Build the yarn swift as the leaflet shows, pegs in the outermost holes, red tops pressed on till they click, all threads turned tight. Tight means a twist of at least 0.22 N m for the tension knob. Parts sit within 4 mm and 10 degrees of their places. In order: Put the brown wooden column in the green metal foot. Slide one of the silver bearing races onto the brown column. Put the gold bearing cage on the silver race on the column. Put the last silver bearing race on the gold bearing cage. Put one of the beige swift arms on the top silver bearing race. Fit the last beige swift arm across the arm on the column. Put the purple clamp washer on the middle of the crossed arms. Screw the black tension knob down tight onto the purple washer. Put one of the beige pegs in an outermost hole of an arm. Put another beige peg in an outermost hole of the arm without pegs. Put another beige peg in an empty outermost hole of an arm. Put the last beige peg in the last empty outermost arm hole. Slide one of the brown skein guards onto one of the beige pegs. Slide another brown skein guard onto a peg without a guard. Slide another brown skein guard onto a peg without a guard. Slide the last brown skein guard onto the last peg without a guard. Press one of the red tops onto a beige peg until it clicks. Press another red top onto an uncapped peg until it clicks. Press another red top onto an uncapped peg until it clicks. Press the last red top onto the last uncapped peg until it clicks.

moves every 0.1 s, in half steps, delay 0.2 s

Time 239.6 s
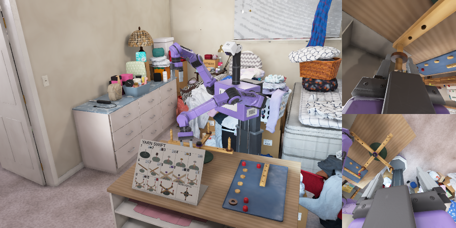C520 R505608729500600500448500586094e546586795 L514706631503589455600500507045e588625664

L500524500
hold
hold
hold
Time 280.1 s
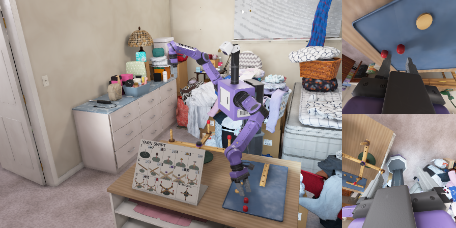C520 R500608773500600500481500598094e561586821 L586726552525590464582500558042e623641629

L504506501
L506514503
L506528503
L503536500
L500542500
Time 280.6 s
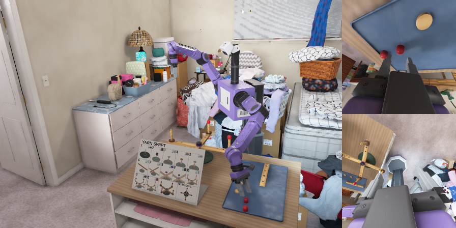C520 R500608774500600500481500598094e561586821 L587728552525590464582500558042e622642629

L499540501
L499530501
hold
L500504500
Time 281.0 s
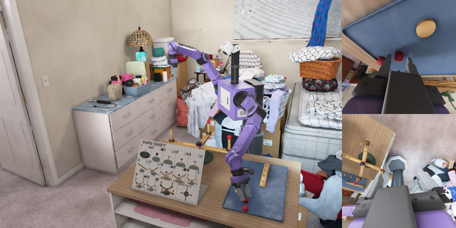C520 R500608773500600500481500598094e561586821 L587736552525590464582500558042e617643629

L500500500
hold
L500500500500500500470
L500500500
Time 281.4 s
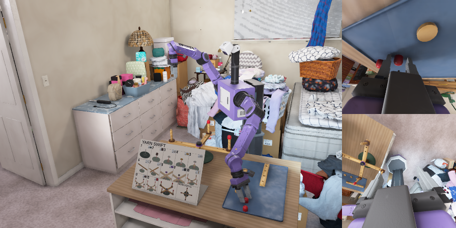C520 R500608773500600500481500598094e561586821 L587736552525590464582500557042e617643629

hold
hold
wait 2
L488486519500502500500
L472472539500506500500
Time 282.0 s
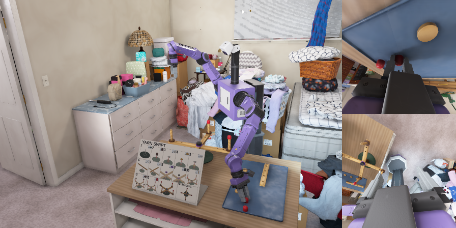C520 R500608773500600500481500598094e561586821 L587736552525590464582500557024e617643629

L453458563500508500500e527460503
L446454580500508500500e512442508
L440454592500510500500e498432511
L438458598501510499500e488438513
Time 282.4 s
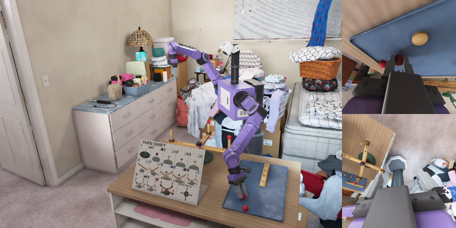C520 R500608773500600500481500598094e561586821 L581731560523590463584501554024e621637629

L434464599501510499500e478444515
L432466601501510499500e472452515
L429468601503510500500e468456517
L431468602503510500500e465462517
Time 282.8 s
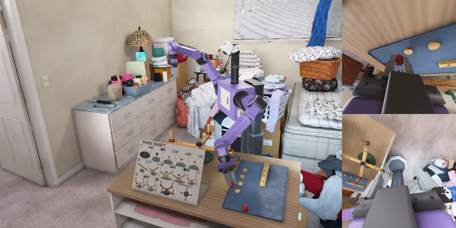C520 R500608774500600500481500598094e561586821 L569724578521590461587501549024e618626632

L428468602501512499500e460462520
L428468602500512500500e456464522
L429468601500512500500e453464525
L431468602501510501500e450466528
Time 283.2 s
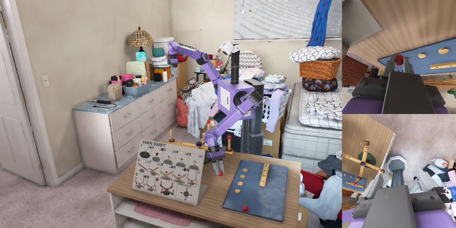C520 R500608773500600500481500598094e561586821 L556717597519590460591500542024e611618636

L431468602503510500500e446468532
L431470602503510500500e444472535
L429468601501512499500e442474539
L429468601500512500500e442474542
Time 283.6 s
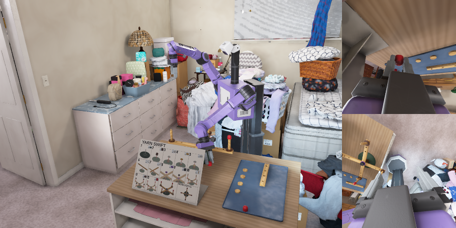C520 R500608773500600500481500598094e561586821 L543711616516590459593500536024e601612642

L429468601501512501500e444476546
L431468599501510501500e444480549
L431468599501510501500e444484552
L429468601500510500500e444486555
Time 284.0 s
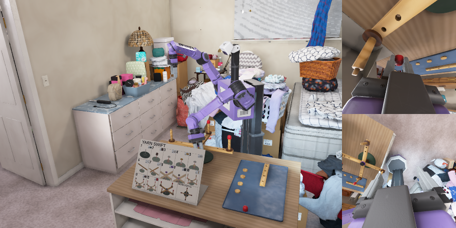C520 R500608773500600500481500598094e561586821 L530705635513590458596500529024e590607651

L429468601500512500500e445490558
L431468602500512500500e446494559
L432468601501510501500
L431468599501510501500
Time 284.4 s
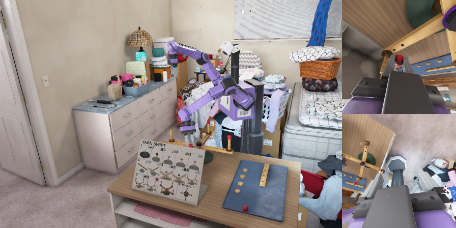C520 R500608773500600500481500598094e561586821 L517699654510590457598500522024e579605662

L431468599501512501500
L431466599500512500500
L431468599500512500500e455516567
L432468598500510500500e455524567
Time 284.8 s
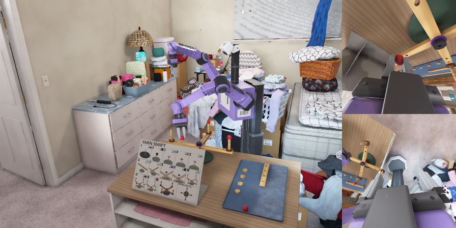C520 R500608773500600500481500598094e561586821 L504693673507590457599500515024e570605675

L439472588501510501500
L449476573501508501500
L469486545
L487494520
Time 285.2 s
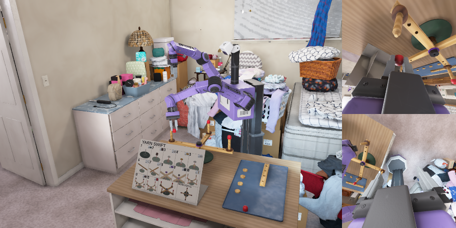C520 R500608774500600500481500598094e561586821 L492687691504590457600500509024e563610688

hold
hold
hold
L498502523
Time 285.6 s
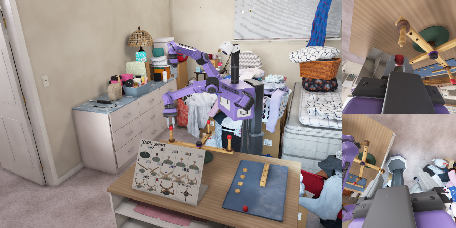C520 R500608774500600500481500598094e561586821 L489686696503590457600500507024e562611690

L496506543
L496508545
L499506531
L499508516
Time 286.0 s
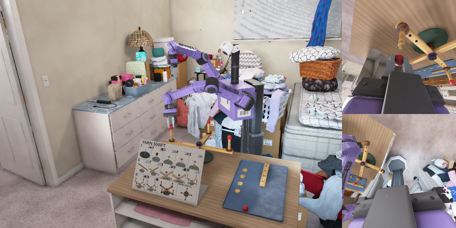C520 R500608773500600500481500598094e561586821 L489687700503590457600500507024e561612694

L502510504
L500510500
L500510500
L500510500
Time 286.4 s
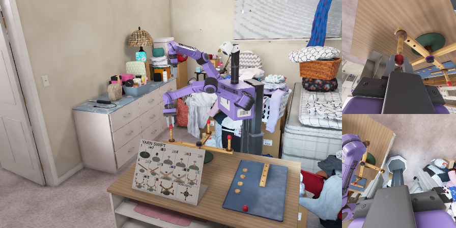C520 R500608773500600500481500598094e561586821 L489688703503590457600500507024e560612695

L500510500
L500508500
hold
hold
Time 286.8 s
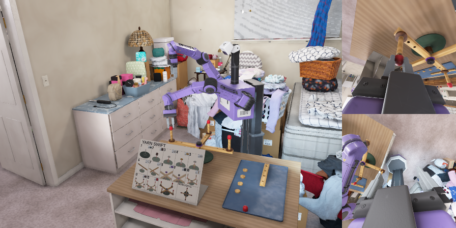C520 R500608774500600500481500598094e561586821 L489690703503590457600500507024e560613695

hold
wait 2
L500506500
L501514501
L501520501
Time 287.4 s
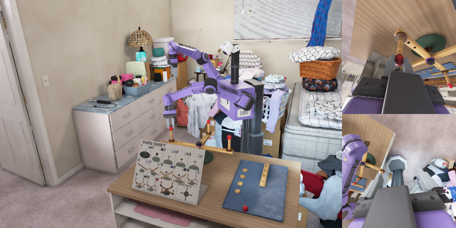C520 R500608774500600500481500598094e561586821 L489691703503590457600500507024e559613695

L500520500
L500520500499502499500
L500522500
hold
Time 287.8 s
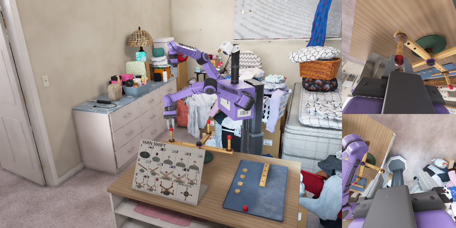C520 R501608774500600500481500598094e561586821 L489692703503590456600501507024e559614696

L500520497
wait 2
L500510497
L500500497503500497511
L500498497
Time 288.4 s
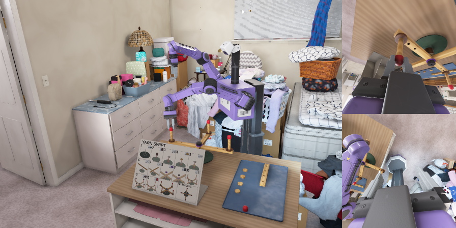C520 R501608774500600500481500598094e561586821 L489693704502589455600501507024e559614696

hold
hold
L503494500501498501500
L503474494501496501500e505492488
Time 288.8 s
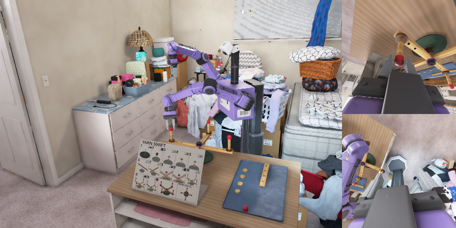C520 R500608773500600500481500598094e561586821 L489693703503590456600499507035e559614696

L504452484501492501500
L507430463504484501500
L514424440507474501500
L521442421510466501500
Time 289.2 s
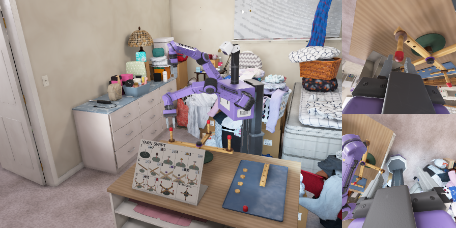C520 R500608774500600500481500598094e561586821 L489687702504590457599500510035e561611693

L524466411511462502500
L526484407513460504500
L524490408512460505500e525494437
L526492410512460505500
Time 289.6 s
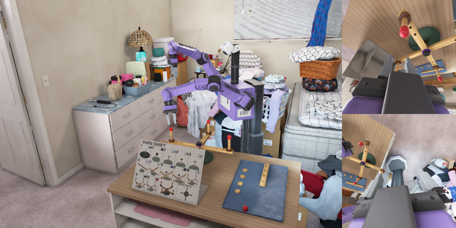C520 R500608774500600500481500598094e561586821 L493677687511593465595500531035e566606684

L527492411512458505500
L530490411510458507500
L530490414509460508500
L530492414509460508500
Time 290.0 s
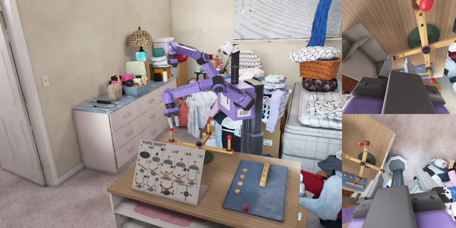C520 R500608773500600500481500598094e561586821 L497675670516596477583500556035e571606673

L530490414509460508500
L531492412508458510500
L533490414508460510500e539502452
L534490415508460510500e540506453
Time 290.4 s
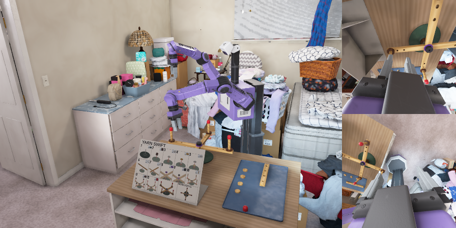C520 R500608774500600500481500598094e561586821 L503673653515598487565500576035e578605664

L536490416506460511500
L536492416503458511500
L537490418503458511500
L537490418503460511500
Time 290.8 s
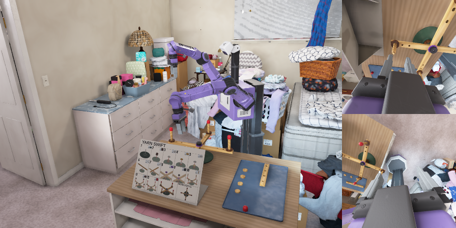C520 R500608773500600500481500598094e561586821 L509672637511599495543500590035e586605655

L540490418503460511500
L540490418502460513500
L543490417501460514500e547508467
L545490419499460513500
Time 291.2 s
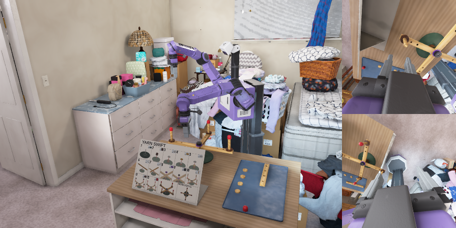C520 R500608774500600500481500598094e561586821 L516670621504600499517500598035e594606650

L545490419499458513500
L546490420498458511500
L546490420498460511500
L549490420496460513500
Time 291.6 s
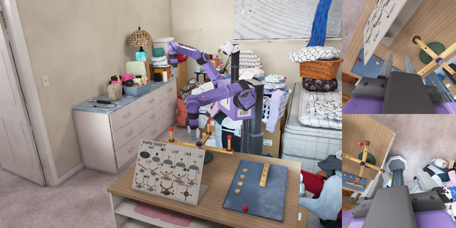C520 R500608773500600500481500598094e561586821 L524668606495600499490500600035e602607645

L552490420496460513500
L553490421495460512500e539510484
L553492421493458510500
L556498421493458510500
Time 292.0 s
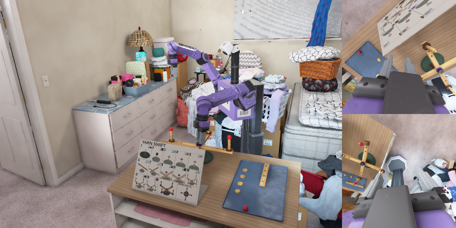C520 R500608773500600500481500598094e561586821 L535666589487599495462500592035e609609642

L556510421493460510500
L558538425493462510500
L555566428492462509500
L554586432490464508500
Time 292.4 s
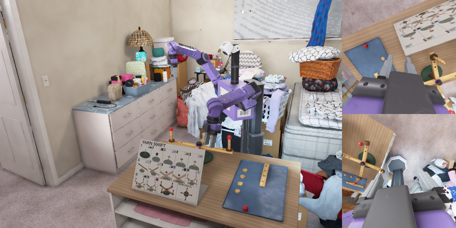C520 R500608774500600500481500598094e561586821 L544667575483598488441500581035e615611639

L554594435490466508500
L553596440492466506500e501518490
L555596440492466506500e488518492
L557592438490466505500
